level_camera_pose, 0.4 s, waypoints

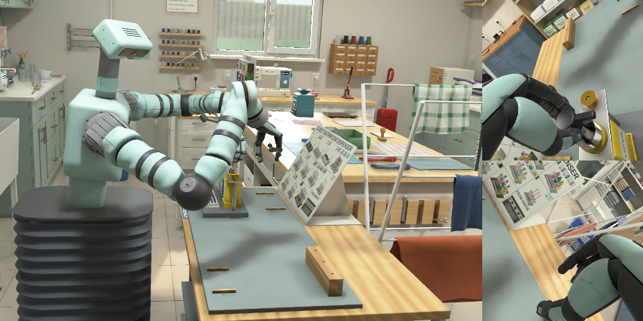R 93 357 1500, 0 100 0, 87 0 49, 26, tips 12 13 104, 13 66 106, 6 36 62. L -6 435 1801, -4 100 -8, -65 4 76, 14, tips 13 -26 104, 20 -54 105, 5 -53 105. Base. Camera 631, 1 24 97, 100 -5 0
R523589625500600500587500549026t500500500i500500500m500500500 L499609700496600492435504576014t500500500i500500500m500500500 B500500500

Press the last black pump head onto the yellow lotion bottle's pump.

R523589625500600500588500548027i500500499 L499608700497600493435503576000t501487496i499510497m500506498
